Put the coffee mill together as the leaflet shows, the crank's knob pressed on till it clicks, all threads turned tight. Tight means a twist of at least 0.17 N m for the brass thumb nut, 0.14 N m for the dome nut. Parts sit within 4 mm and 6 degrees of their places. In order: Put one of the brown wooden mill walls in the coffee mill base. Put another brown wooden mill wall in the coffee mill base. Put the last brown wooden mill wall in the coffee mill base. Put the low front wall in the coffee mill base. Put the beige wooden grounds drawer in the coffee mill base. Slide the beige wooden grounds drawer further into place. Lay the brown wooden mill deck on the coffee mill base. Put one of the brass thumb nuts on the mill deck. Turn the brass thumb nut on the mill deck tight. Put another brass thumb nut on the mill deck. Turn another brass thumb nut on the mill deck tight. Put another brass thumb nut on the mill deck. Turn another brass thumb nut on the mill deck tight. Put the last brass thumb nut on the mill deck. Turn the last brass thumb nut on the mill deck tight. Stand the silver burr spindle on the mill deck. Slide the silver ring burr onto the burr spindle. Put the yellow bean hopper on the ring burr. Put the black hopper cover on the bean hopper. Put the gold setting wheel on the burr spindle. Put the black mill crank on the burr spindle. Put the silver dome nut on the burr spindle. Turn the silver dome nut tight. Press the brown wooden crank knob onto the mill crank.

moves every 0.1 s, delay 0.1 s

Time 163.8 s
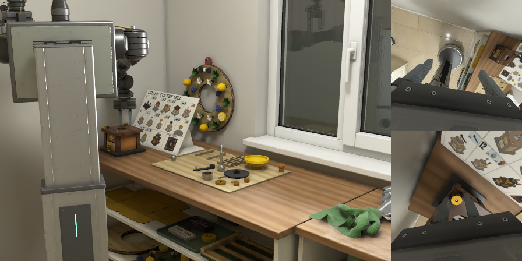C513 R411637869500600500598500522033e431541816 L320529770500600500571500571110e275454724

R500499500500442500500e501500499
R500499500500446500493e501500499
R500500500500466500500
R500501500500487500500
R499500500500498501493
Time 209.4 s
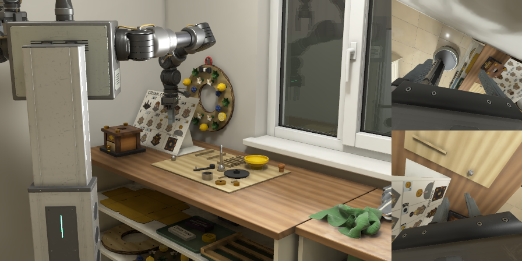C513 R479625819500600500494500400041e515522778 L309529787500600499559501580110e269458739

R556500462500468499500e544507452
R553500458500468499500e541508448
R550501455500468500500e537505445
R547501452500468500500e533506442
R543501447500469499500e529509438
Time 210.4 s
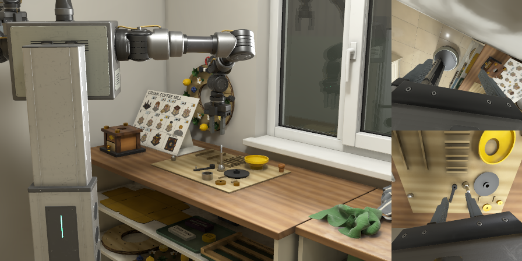C513 R528627768500600500588500453041e547530714 L309529787500600499559501581110e269457739

R520521442500474500500e498509443
R518526442500475500500
R514530444500477500500e495498461
R512533445500479499500e497487475
R510532452500481499500e499485493
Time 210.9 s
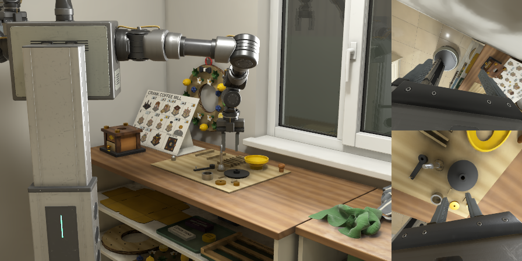C513 R539640737500600500600500497041e546530691 L309529787500600499559501581110e269457739

R508530459500484500500e502488505
R505525468500488500500e502494512
R503520477500491500500e502498512
R502514485500494500500e503501512
R501509492e502501510
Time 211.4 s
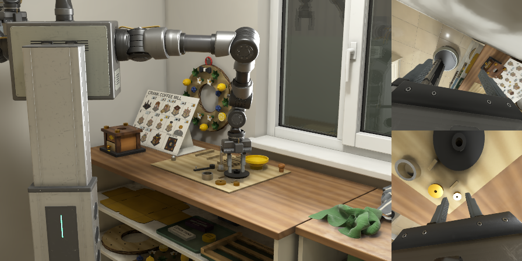C513 R543654719500600500598500521041e547527696 L309529787500600499559501581110e269457739

Re501500506
hold
hold
R500500500
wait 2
R500504500
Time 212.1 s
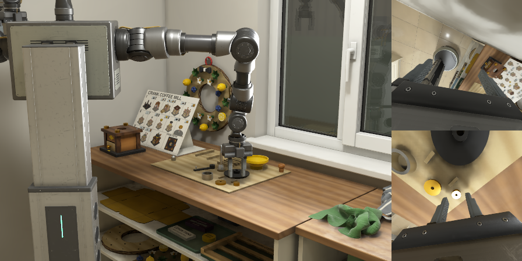C513 R543656718500600500598500521041e547527697 L309529787500600499559501580110e269457739

R500509499
R499515499
R500519499
R500516500
R500509500
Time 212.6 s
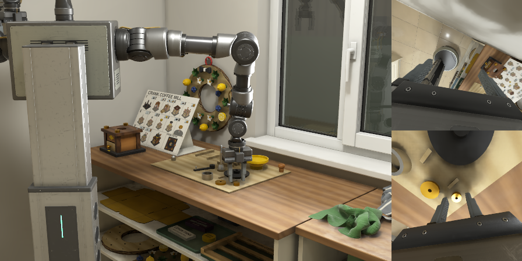C513 R543663718500600500598500522041e547532706 L309529787500600499559501581110e269457739

R499504500
hold
hold
R500499500500499500460
R500500500
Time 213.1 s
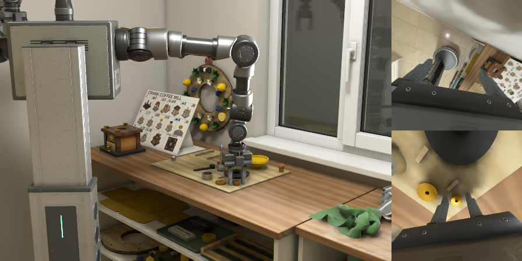C513 R543664718500600500598500522041e547533707 L309529787500600499559501581110e269457739

hold
hold
hold
hold
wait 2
R500496500
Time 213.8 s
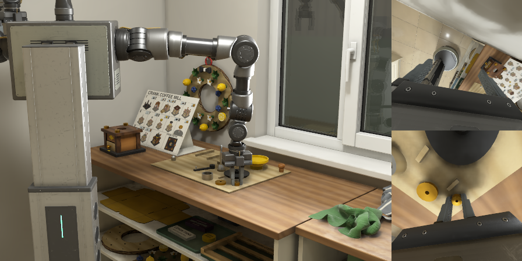C513 R543664718500600500597500522022e547533708 L309529787500600499559501581110e269457739

R500491501
R500483504e501487483
R499475509501498500500e499483482 Le500500500
R500471519500495500500
R500470530500492500500
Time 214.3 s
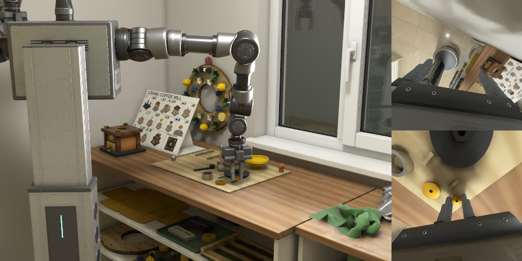C513 R543656720500600500597500524022e547526700 L309529787500600499559501580110e269457739

R499471542500490500500
R497473547499488500500
R496474551499487500500
R495474551500486500500
R493476551500485500500
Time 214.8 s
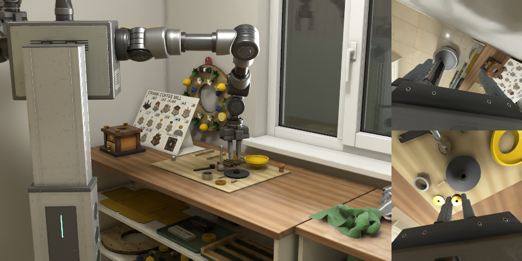C513 R541641744500600500590500544022e548526704 L309529787500600499559501581110e269457739

R490479551500485500500
R487481556500484500500
R484483561500482500500
R480487562500481500500
R476490562500480500500e489511558
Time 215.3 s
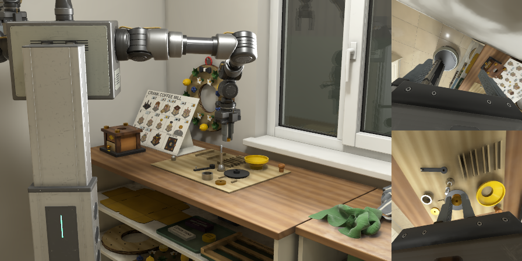C513 R533630773500600500572500569022e546533724 L309529787500600499559501580110e269457739

R472493560500479499500e485505558
R469493559500479499500
R464494555500479500500
R461494553500479500500
R456494551500478500500e469497553
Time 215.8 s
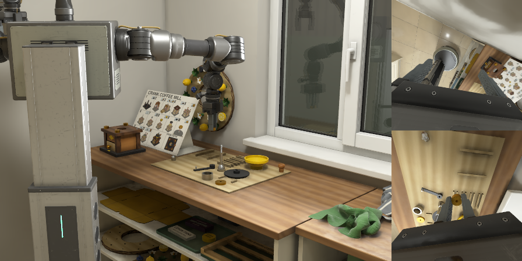C513 R518627802500600500544500590022e537535749 L309529787500600499559501580110e269457739

R453494548500478500500e465491552
R451495544501479500500e463490549
R447497542501479500500e458489547
R445499537500479500500e454491544
R443500534500480500500
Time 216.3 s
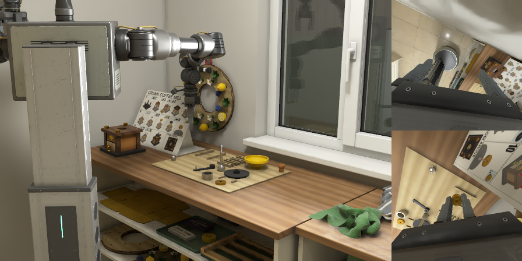C513 R492625826500600500505500600022e517532776 L309529787500600499559501580110e269458739

R440503530501480500500e450496536
R438504528501480500500e446496534
R438503525500481500500e444500527
R437504521500482500500
R440504518500483500500
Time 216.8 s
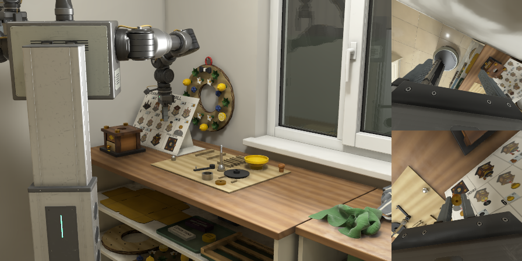C513 R460626842500600500469500595022e488530794 L309529787500600499559501580110e269457739

R445503515501485500500
R456503511501489500500
R464503508500491500500
R476501505500493500500
R485501503
